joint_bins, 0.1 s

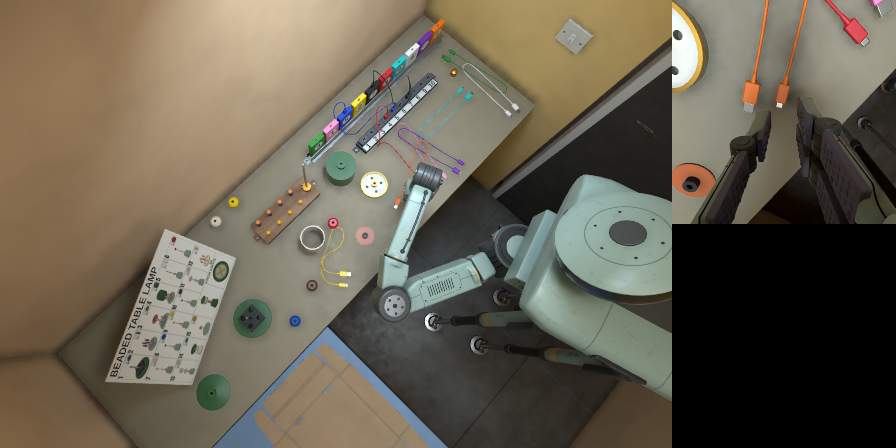R joints -57 91 73 139 -104 -101 166, 526 -61 68, -1 0 -100, -93 -36 1, 23. Torso joints 607. Base. Camera 564 418 1440, 10 -21 -97, -87 -49 1

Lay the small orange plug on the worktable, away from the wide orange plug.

132 126 134 127 134 130 130 49 128 128 128 128
